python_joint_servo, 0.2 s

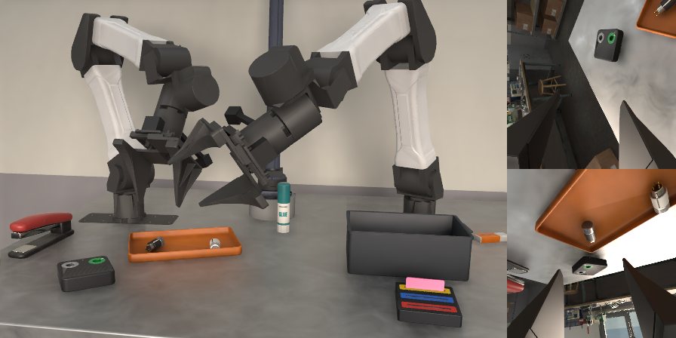R joints 49 -27 134 58 121 63, 229 -187 90, 54 -16 -82, 30 95 1, 75. L joints 39 18 99 12 62 74, 378 -102 155, 25 -79 -57, -25 51 -82, 75. Camera 1088 43 309, -98 -8 -19, -8 100 0
right.servo_j([0.861, -0.477, 2.341, 1.004, 2.117, 1.094])
right.gripper.move(0.075)
left.servo_j([0.673, 0.322, 1.726, 0.215, 1.090, 1.286])
left.gripper.move(0.075)

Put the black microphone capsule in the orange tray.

right.servo_j([0.871, -0.485, 2.288, 1.073, 2.119, 1.104])
